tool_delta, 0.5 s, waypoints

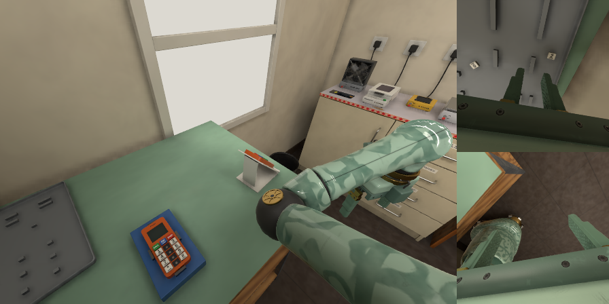R 354 413 279, 0 100 0, 97 0 23, 110. L -643 400 205, 1 100 0, -67 1 74, 29. Base. Camera 460, 0 63 77, 100 0 0

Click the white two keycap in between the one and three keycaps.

R500500500 L527528527499501500500 B500500500
